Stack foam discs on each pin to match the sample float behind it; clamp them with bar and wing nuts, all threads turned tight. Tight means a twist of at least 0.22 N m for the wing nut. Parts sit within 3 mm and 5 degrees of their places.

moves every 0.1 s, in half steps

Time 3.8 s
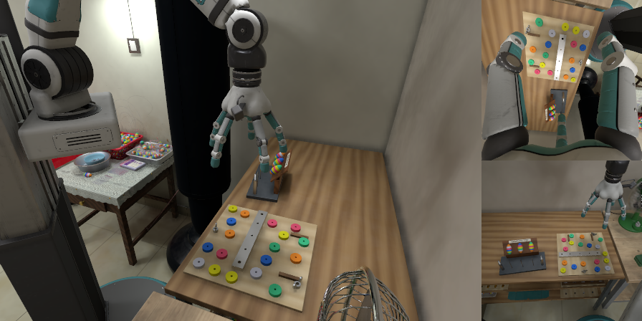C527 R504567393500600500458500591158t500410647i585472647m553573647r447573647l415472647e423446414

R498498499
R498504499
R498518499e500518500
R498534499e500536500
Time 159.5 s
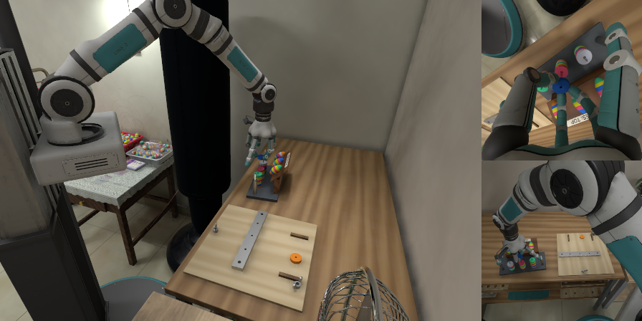C527 R522621494500600500597500475025t500479645i595469642m511516647r488516646l397466638e453493457

Rt500502500i501500499m499498499r501498499l499500499
Rt500501500i504499497r501499499l497499498
R501498496i506498496l496499497
Rt500501499i507498496m499499499l494498496
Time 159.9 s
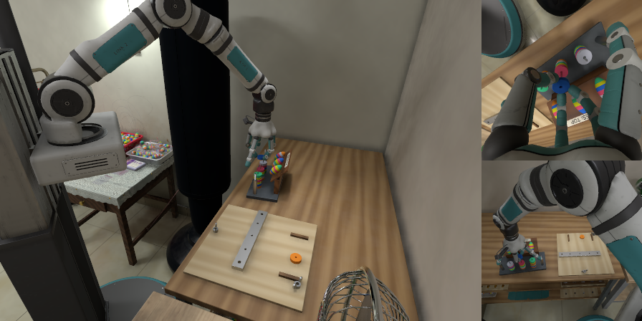C527 R523621494500600500597500475025t500478646i597469640m512516647r488516646l397467638e453493457

R499498496i507498496r500500501l495498495
Rt500501500i506498496m500500499l495499496
Ri504498497l499500499
Rm500499500r501499499
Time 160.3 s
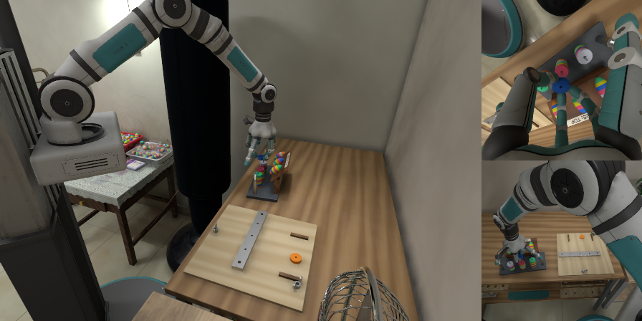C527 R522621494500600500597500475027t500478647i605466636m512517646r487517647l392465633e453493456

R500506498i502499498m500499500l501500500
R500520498t500501499i502500498r500499499
R500532498l498499498
R500532500i502499498l498499498
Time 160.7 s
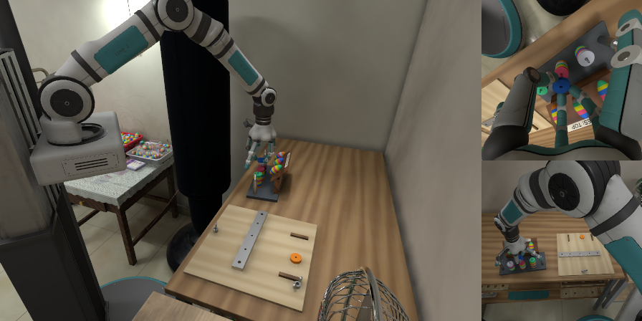C527 R523625494500600500597500475027t500477646i607465634m512517647r487517646l393465634e455495457

R500532498i502499498l498499499
R498532498t500502499i501500500m499499499r501499499l499500500
R498528498t500501500m499499500r500499500l501500501
R500514498t500500501i499501501m500500501r500500501
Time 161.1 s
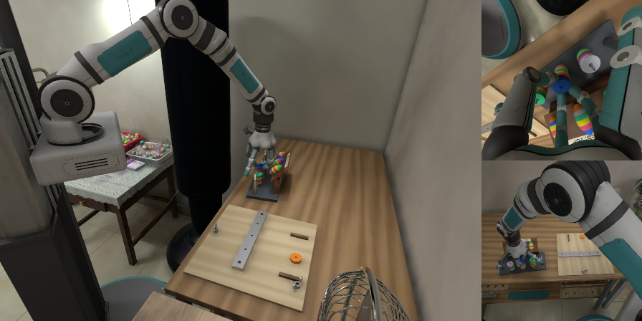C527 R523632494500600500597500475027t500477646i610465632m512517646r487517646l391464633e457500459

Rt500499500m501501500r499501500
hold
R498500498t500499499m501501499r499501499
Rt500498500m501502500r499502500
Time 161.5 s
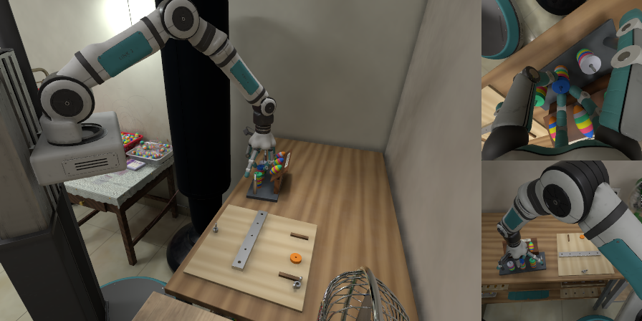C527 R523633494500600500597500475029t500476646i608465633m513517646r487518646l392465633e457500459

R498498498t500497500m502503500r498503500
R498496498i501499499m503503500l499500499
R498476498t500499500i503499498l497499497
R499448496i504498497m501502500r499501500l496499497
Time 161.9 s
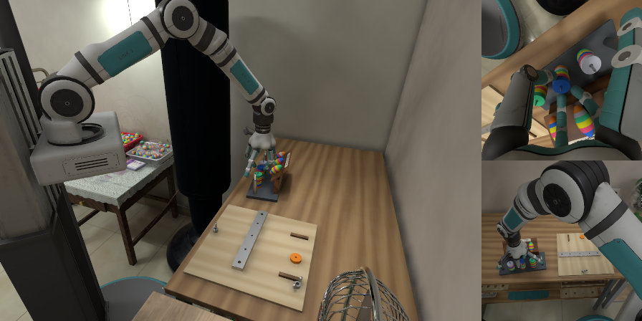C527 R523631494500600500597500475036t500473646i609465632m515520646r485521646l391464633e457499458

R502424482t500497500m502504500r498504500l496499497
R505414462
R510432429t500497500i501500499
R515464393500498500500
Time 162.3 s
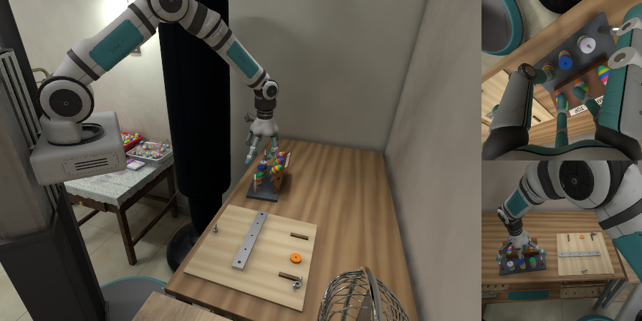C527 R524615486500600500597500475043t500471646i611464631m517524646r483524646l387463629e452489452

R521494374500496500500i502499498
R522510370500496500500
R520522370498496500500
R518528369498496500500i501500499
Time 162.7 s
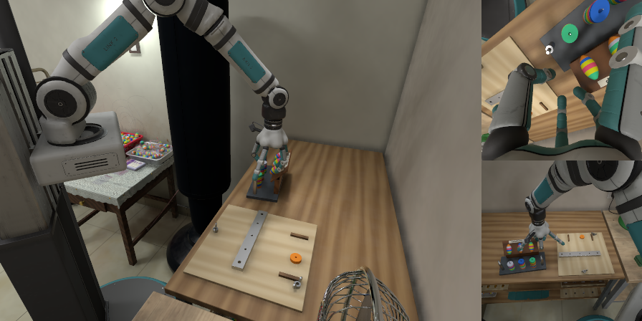C527 R529617458500600501597500478044t500470646i613463629m517524646r483524646l387463629e454486439

R520532371
R519534373500496500500
R519534373
R519534373498496500500i502499498
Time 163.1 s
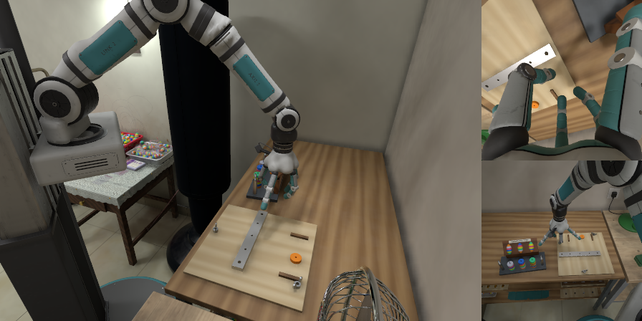C527 R533624431500600501598500480044t500470647i611464631m517524646r483524646l387463629e460491426

R519534373
R519534373498496500500
R517534375i501500499
R516532381500498498500
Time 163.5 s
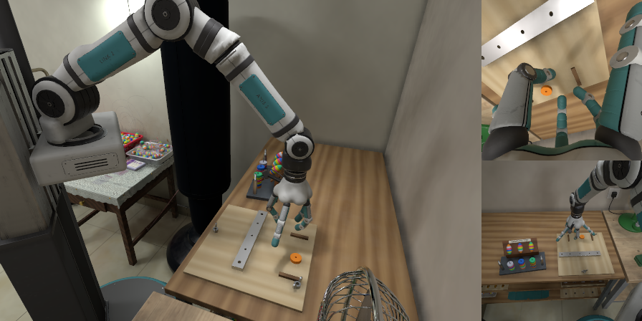C527 R538632403499600500599501483044t500470646i613463629m517524646r483524646l387463629e465499413

R513526403500498498500
R510518431498498500500
R505508464
hold
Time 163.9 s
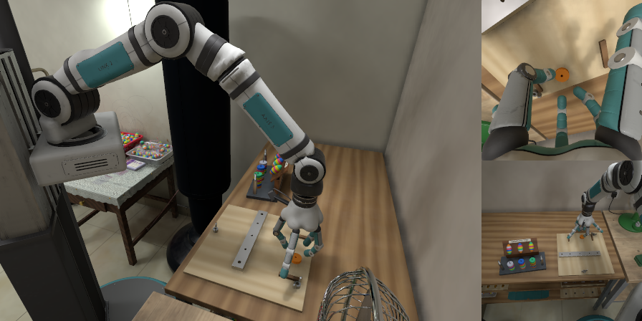C527 R540637387499600501599501484044t500470646i611464631m517524646r483524646l387463629e467506404

hold
R498496502
hold
R498498502
R497498504
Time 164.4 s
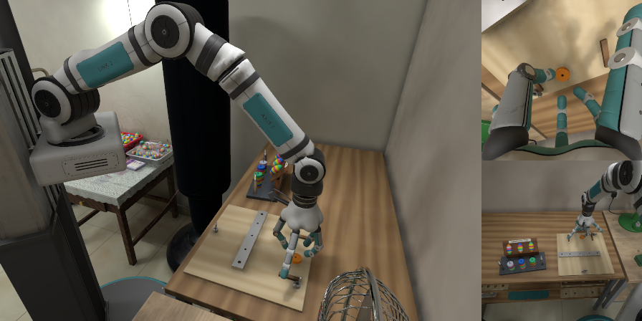C527 R540637387500600500599500484044t500470646i611464631m517524646r483524646l387463629e467506404

R497496504
hold
hold
hold
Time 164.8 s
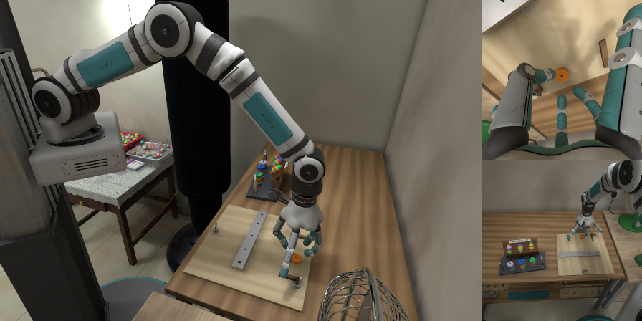C527 R540637388500600500599500484044t500470646i611464631m517524646r483524646l387463629e467505405

R498520500
R498538500t500502500m500499500r500499500
R498542502t500505500m498496500r502496500
R498534502
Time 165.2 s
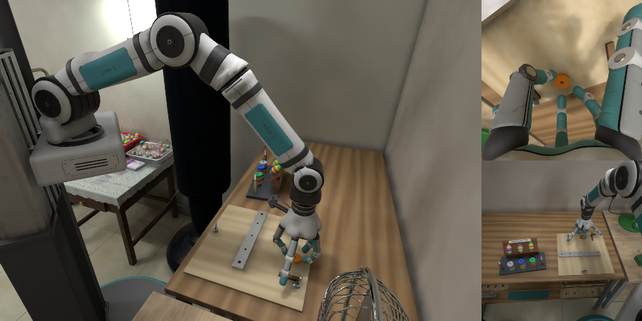C527 R540644388500600500599500484039t500473647i611464631m517522646r483523646l387463629e469510404

R498522502t500505500m497497500r503496500
R498510500t500504500m497497500r503496500
Rt500501500m499500500r501499500
Rt500504498i500500499m498496498r502497498l501500501
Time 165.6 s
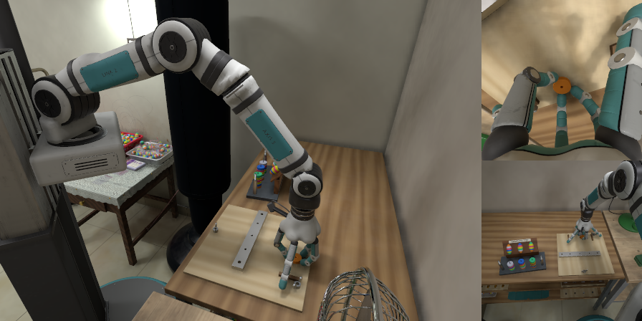C527 R540647388500600500599500484032t500477647i611464631m514520646r486519647l387463629e470512404

Rt500501500i501499498m499498500r501498500l500500499
Rt500502499m499498499r501498499
R498494502t500506498i501500499m497497499r503496499l502501501
R498474502t500510495i498501502m496494496r505493496l504501503
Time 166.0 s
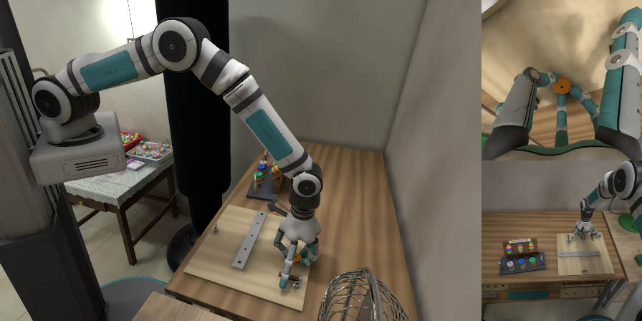C527 R540646388500600500599500484028t500479646i608465634m513518646r487518646l392465634e470512404

R497450510t500509496i496502504m496495497l505502504
R495436540i495502504m496494497l504501503
R490434575500502500500i495502504l502501502
R486440601i496501503l501500500
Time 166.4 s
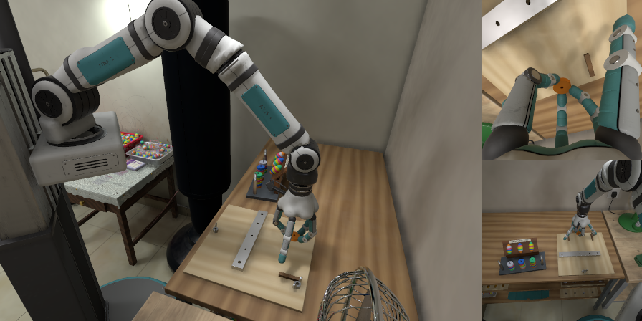C527 R539633399500600500599500483025t500480645i603467638m512517645r488517645l400467640e466502409

R484448613500502500500t500505498i496501502m497496498r503495498
R484454617500504500500t500504498i498501501m498497498r502496498l501500500
R484454617i499500501m497497498r503496498l505502503
R484454617502502500500t500506497i495501503m497496498l507502504
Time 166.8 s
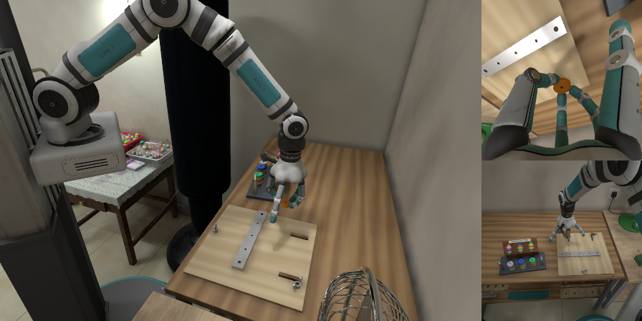C527 R536624421501600499598499481025t500480645i600468640m512517645r488517645l401468640e461492422

R484454617502502500500i495501503r503495498l506502504
R486458619502504500500i498501501l505502502
R485464621t500505498i498501501m497497499r502496498
R485474621i498501501l502501501
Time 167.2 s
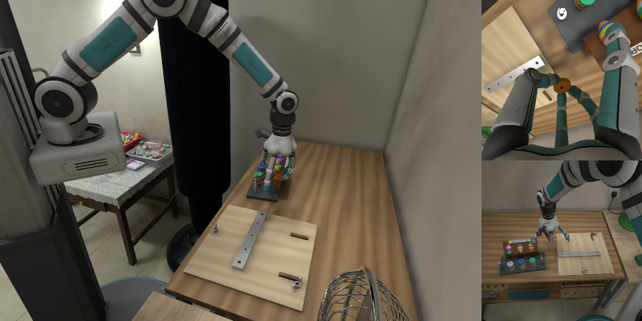C527 R533615451501600500598499479024t500481645i595469643m512517645r488516645l409471644e456487434

R485482623500502500500i497501501m497497498l502501501
R483492623500504500500t500504498i497501501m498497498
R485500623502504500500t500503499i497501501r502497499
R485510623502504500500i497501501m499498499r502498499
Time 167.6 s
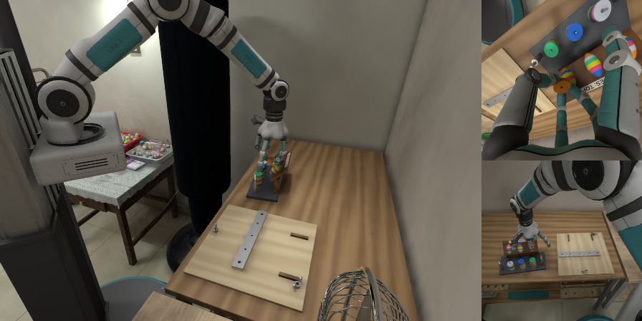C527 R530614474501600499597499477024t500481645i592470644m512517645r488516645l411471645e454489447

R483518621i499500501l499499500
R486522617502502500500m499499500l498499499
R487522609502502500500t500502499i502499499r501498499l497499498
R488518585502502500500i503499498l496499498
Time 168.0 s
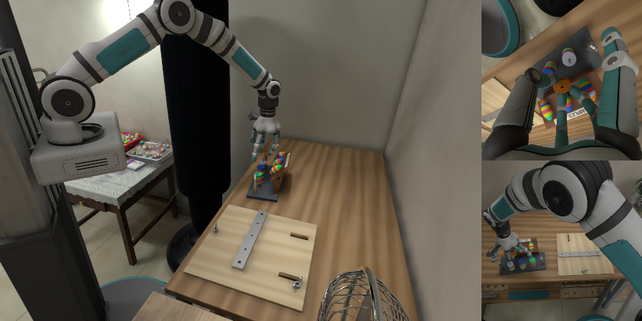C527 R527619503500600499597500475025t500480646i591470644m512517646r488517646l409470644e455497459

R492512557t500501499i505499497m499499499r500499499l495498497
R494504525i506498497l494498497
R497500506i506498497r500499500l495498497
Rt500503498m499498499r502498499
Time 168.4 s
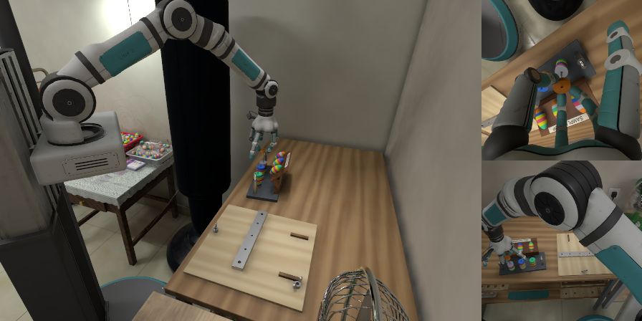C527 R526621509500600500597500474026t500480646i598468640m512517645r487517646l402468641e455500463

Rt500505497i499501501m498497498r503496498l501501501
Rt500506498i497501502m497496498l505502503
Rt500506498r503495498
R501498494t500507497i497501501m496495497r504494497l504501502
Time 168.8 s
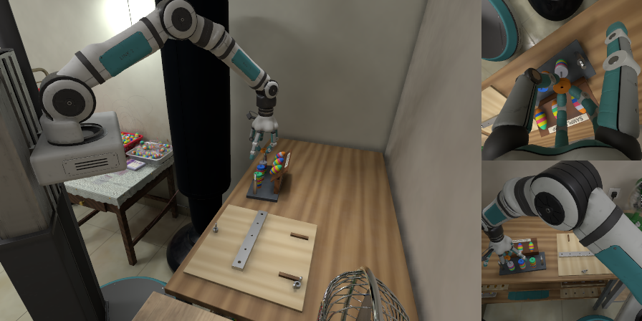C527 R526621509500600500597500475025t500481646i596469642m512517645r488517646l406470643e455500463

Rt500506497i498501501m497495498l504501502
Rt500505498i497501501m497496498r503495498l504501502
Rt500502499i496501502m499499499r501498499l502501501
Ri499500501l498500499
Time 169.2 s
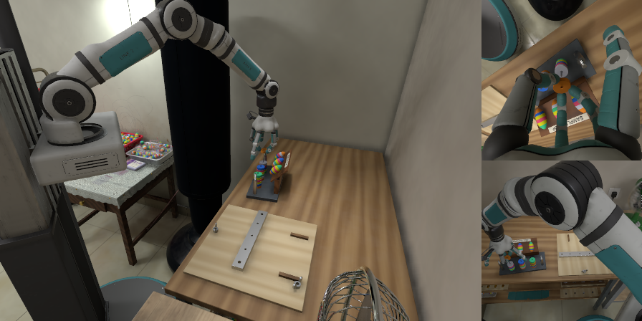C527 R526621508500600500597500475025t500480646i592470644m512517645r488517646l409471645e455500463

Rt500501500i502499499m499500500r500499500l495498497
R499506496i505498497l493498496
R499522496i506498496l494498496
R498532498t500502499m499498500r501498499l495498497
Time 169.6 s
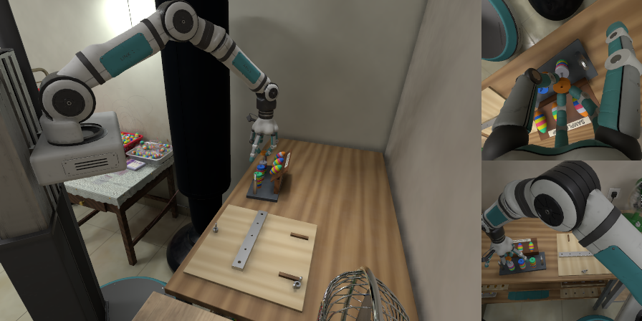C527 R526624508500600500597500475026t500480646i598468641m512518646r487517646l403469641e455502464

R498532498i504499497l496499498
R498532498i503499498m500498500l496499498
R498534498t500501500i504499497m500499500r501499500l497499498
R498528498i501500499l499500499
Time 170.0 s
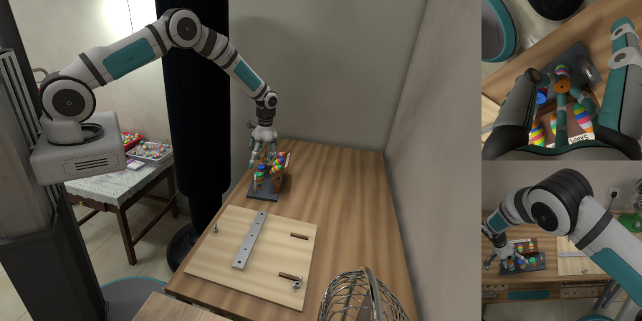C527 R526631508500600500597500474026t500479646i601467638m513517646r487517646l398467638e457506465

R498514498t500501500i498501501m499500500r500499500l502500501
Rt500500499m500501500r499500500
R498500498t500499500r499501500
Ri499500501m501501500
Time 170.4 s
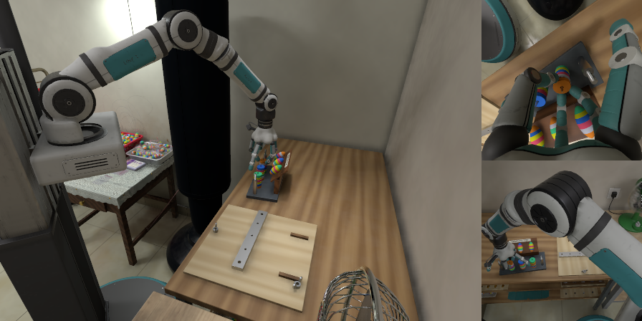C527 R526633508500600500597500475028t500478647i599468639m513518647r487518647l400467639e458507465

Rt500498500m501502500r499501500
Rt500496499m502503499r498503499
hold
R498486498t500497500i504499498m501502500r499502500l497499498
